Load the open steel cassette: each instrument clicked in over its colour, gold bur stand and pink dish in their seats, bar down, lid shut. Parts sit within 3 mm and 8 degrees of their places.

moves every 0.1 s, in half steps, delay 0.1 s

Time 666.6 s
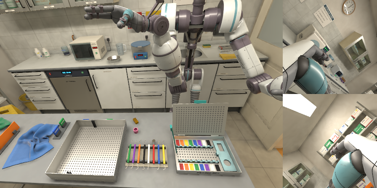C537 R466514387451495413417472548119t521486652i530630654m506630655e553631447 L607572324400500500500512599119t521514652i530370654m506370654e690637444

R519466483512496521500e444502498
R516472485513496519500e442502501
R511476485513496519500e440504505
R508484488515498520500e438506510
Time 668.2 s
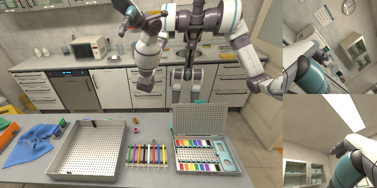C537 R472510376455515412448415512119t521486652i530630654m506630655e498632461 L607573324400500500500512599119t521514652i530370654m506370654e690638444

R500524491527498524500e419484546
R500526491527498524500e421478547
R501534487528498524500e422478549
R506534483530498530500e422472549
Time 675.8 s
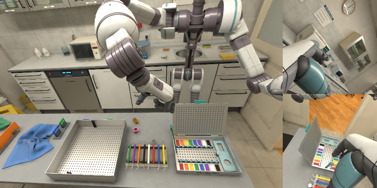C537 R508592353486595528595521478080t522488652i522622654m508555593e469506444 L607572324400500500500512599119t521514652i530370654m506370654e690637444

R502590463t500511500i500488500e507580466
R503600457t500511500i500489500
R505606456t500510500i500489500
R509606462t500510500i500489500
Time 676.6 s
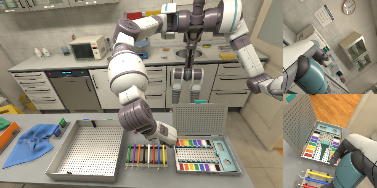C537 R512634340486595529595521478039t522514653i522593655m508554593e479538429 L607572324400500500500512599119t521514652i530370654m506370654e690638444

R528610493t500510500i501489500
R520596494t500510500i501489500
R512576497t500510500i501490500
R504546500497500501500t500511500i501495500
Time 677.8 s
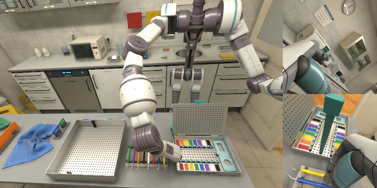C537 R517660338485595528595521478000t522544652i525570654m508555592e488557425 L607573324400500500500512599119t521514652i530370654m506370654e690638444

R497514501t499498501i499505501m500500501
R498514499
R496510498500502500500
hold
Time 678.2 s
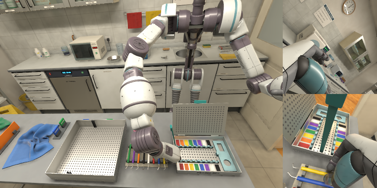C537 R516663338486595528595521478002t521542653i524574654m508554593e488559425 L607573324400500500500512599119t521514652i530370654m506370654e690638444

hold
hold
R500502500
R501510503
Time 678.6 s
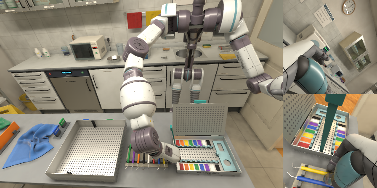C537 R516663338486595529595521477002t521542653i524574655m508555593e488560425 L607572324400500500500512599119t521514652i530370654m506370654e690638444

R503516504
R501518503
R500512500t500502500
R497506501t500505500i500497500
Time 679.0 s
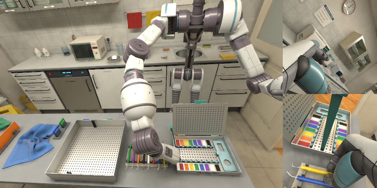C537 R516666339486595529595521477002t521542653i524574655m508555593e489561425 L607573324400500500500512599119t521514652i530370654m506370654e690638444

R494502499
Rt500504500i500496500
Rt499500500i500499500
Rt500504498i501495498m500500498
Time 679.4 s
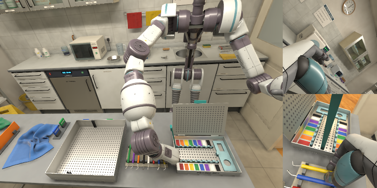C537 R516666339486595529595521477000t522546653i524572655m508555593e489562425 L607572324400500500500512599119t521514652i530370654m506370654e690638444

Rt501510496i502490496m500499496
Rt501513495i502487495
R500498500m500500496
R500494500t501512496i502489496m500500496e504490497
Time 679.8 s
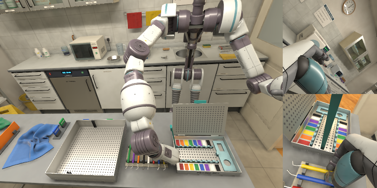C537 R515666339486595529595521477000t522547652i524571654m508554589e489562425 L607573324400500500500512599119t521514652i530370654m506370654e690638444

R500488500m500500496
R500482500m500500496
Rm500500496
hold
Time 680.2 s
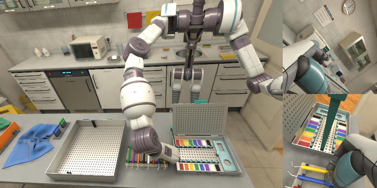C537 R515664339486595529595521477000t522547652i525571654m508554584e489560425 L607572324400500500500512599119t521514652i530370654m506370654e690637444

Rm500500496
hold
hold
Rm500501498
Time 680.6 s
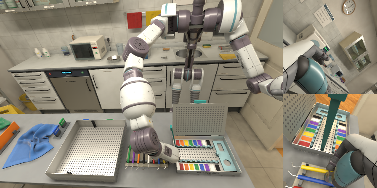C537 R515664339486595529595521477000t522547652i525571654m509554580e488559425 L607572324400500500500512599119t521514652i530370654m506370654e690638444

hold
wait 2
R500472500
R498444499
R492410498499500497500
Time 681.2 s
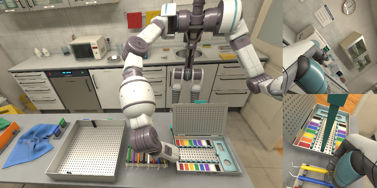C537 R515660339486595529595521477000t522547652i525571654m509555579e488558425 L607573324400500500500512599119t521514652i530370654m506370654e690638444

R488400501501500494500
R485392499501500489500
R486388496501500487500
R488388497500500487500
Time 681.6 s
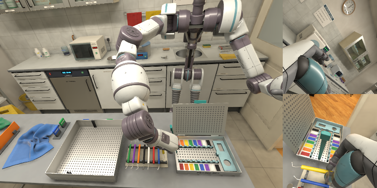C537 R513639338491596528596516477000t522547652i525571654m509555579e481546428 L607572324400500500500512599119t521514652i530370654m506370654e690638444

R494388495500500487500
R506390496501500485500e491456509
R525396494501498485500
R545418488500498487500
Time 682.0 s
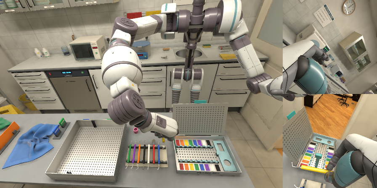C537 R513615337500596527597506477000t522547652i525571654m509555579e477537431 L607572324400500500500512599119t521514652i530370654m506370654e690638444

R565450484501500487500
R576498478502500486500
R578536475501500485500
R570574482499500484500t502512496m500501500
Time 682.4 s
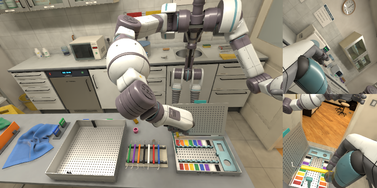C537 R527608334509596527598497478000t522547652i525571654m509555579e481534429 L607572324400500500500512599119t521514652i530370654m506370654e689637444

R561590489498500486500
R548600501498500486500
R540604510498500486500
R531608519499500488500
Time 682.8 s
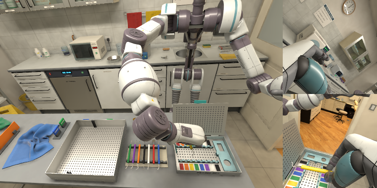C537 R540627332519594527597486478000t522547652i525571654m509556579e487548425 L607572324400500500500512599119t521514652i530370654m506370654e690637444

R529606523498500490500e502562505
R526606525e505556504
R520604523499500497500e509556504
R514588518
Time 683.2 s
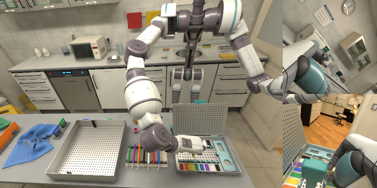C537 R545646336524593526596481479000t522547652i525571654m509556579e488562425 L607572324400500500500512599119t521514652i530370654m506370654e690637444

R508566511
R503532504
hold
R499502502
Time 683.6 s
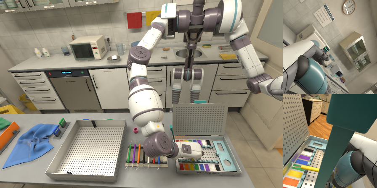C537 R548660339525593526596480479000t522547652i525571654m509556579e491571425 L607572324400500500500512599119t521514652i530370654m506370654e690638444

hold
R500504500t503510497i501490497
R498508499500504500500t503508498i501493498
R498516499500506500500t502506498i500494498
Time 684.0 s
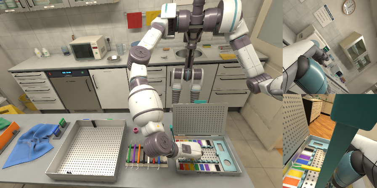C537 R548661339525593526596481479000t522547652i525571654m509556579e491571425 L607572324400500500500512599119t521514652i530370654m506370654e690638444

R497522501500506500500t501505499i500495499
R499526502503506499500i500496499
R498522499t501504499
R501516498500502500500t501503499i501497499
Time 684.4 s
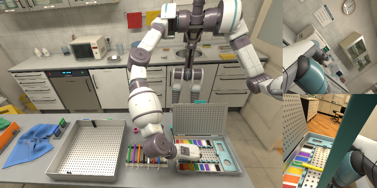C537 R547666339526593526595481474000t523547653i524572655m509556579e491574426 L607572324400500500500512599119t521514652i530370654m506370654e690638444

R501508498t500501500i500499500
R500506500t499500500i500501500
Rt500499500
Ri500501500
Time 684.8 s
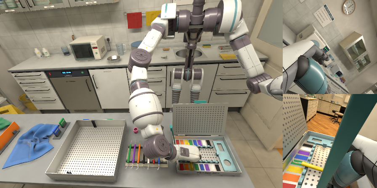C537 R547667339526593526594480474000t523546653i524572655m509556579e492575426 L607572324400500500500512599119t521514652i530370654m506370654e690638444

Rt500499500i500501500
Rt500497500i500503500
Ri499503500
Rt499496500i499502500
